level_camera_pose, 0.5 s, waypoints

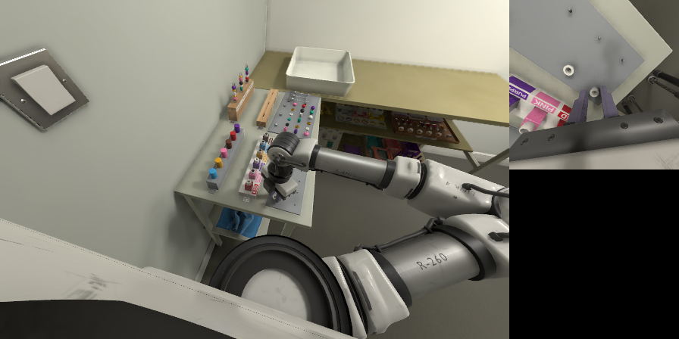R 70 514 282, 0 100 0, 57 0 -82, 24. Camera 543, 0 79 61, 100 0 0
R518628321500600500557500418024

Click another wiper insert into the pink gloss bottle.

R517625321500600500557500418006
